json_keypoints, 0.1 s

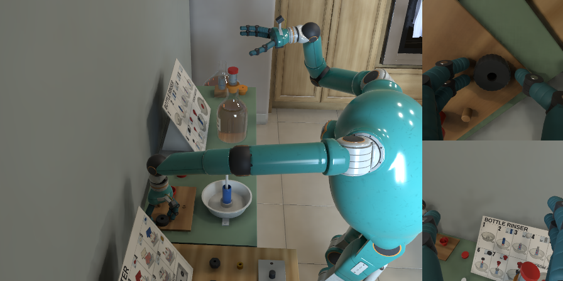R 522 -137 491, 83 55 -7, 55 -82 16, 126, tips 0 -75 146, 12 74 147, -12 74 147. L 629 388 27, 0 1 -100, 49 87 1, 55, tips 0 36 146, 12 -36 147, -12 -36 147. Base. Camera -62 1506 1269, 34 -75 -57, -91 -40 -1
{"right": {"points": [421.7, -202.7, 500.1, 481.1, -77.0, 479.7, 562.0, -196.4, 502.9], "thumb": [0.0, -74.9, 145.6], "index": [11.5, 73.6, 146.7], "middle": [-11.5, 73.6, 146.7]}, "left": {"points": [628.9, 387.4, 147.4, 647.7, 420.8, 27.6, 610.8, 355.4, 27.1], "thumb": [0.0, 36.5, 145.9], "index": [11.5, -35.6, 146.7], "middle": [-11.5, -35.8, 146.5]}, "base": [0.0, 0.0, 0.000]}

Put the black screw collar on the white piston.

{"right": {"points": [421.7, -202.9, 499.8, 481.0, -77.2, 479.4, 562.0, -196.6, 502.7]}, "left": {"points": [629.2, 388.2, 147.3, 648.2, 422.0, 27.6, 611.0, 356.1, 27.0], "thumb": [0.0, 36.6, 145.9], "index": [11.5, -35.8, 146.7], "middle": [-11.5, -36.5, 147.2]}}
